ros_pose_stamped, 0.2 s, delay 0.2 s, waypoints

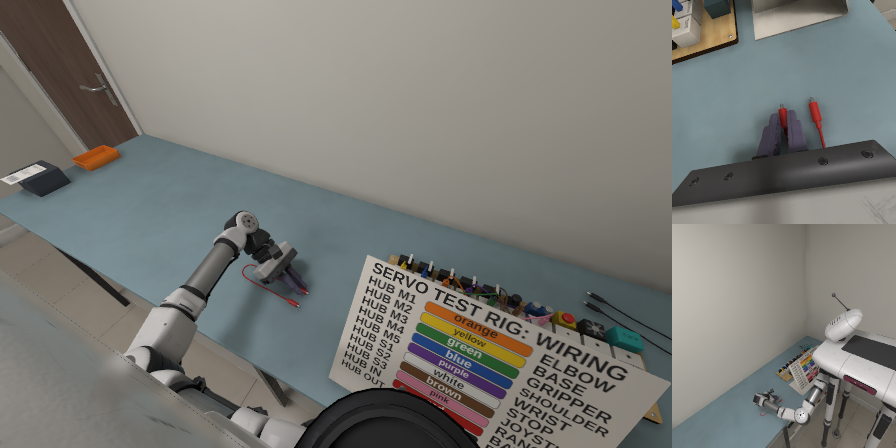R 540 292 16, -4 -71 -70, -100 5 0, 11. Base. Camera 243 36 642, 63 31 -71, 44 -90 0
pose: {position: {x: 0.5399, y: 0.2915, z: 0.0156}, orientation: {x: 0.634, y: -0.669, z: 0.265, w: 0.283}}
gripper: {position: 0.0108}
base: {forward: 0.0000, left: 0.0000, turn_left: 0.000}

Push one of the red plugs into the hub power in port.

pose: {position: {x: 0.5386, y: 0.2911, z: 0.0145}, orientation: {x: 0.636, y: -0.669, z: 0.262, w: 0.283}}
gripper: {position: 0.0004}
base: {forward: 0.0005, left: 0.0001, turn_left: 0.000}
